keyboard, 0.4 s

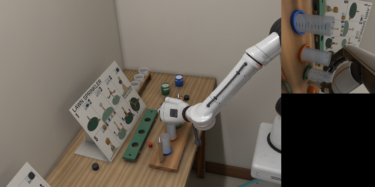R 70 940 1177, 17 54 83, -98 0 20, 34, tips 21 38 177, 34 93 178, 9 94 178, -15 61 80, -31 60 72. Base. Camera 1046, -5 57 82, 100 9 0

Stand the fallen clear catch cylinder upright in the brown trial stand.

> f9 x15
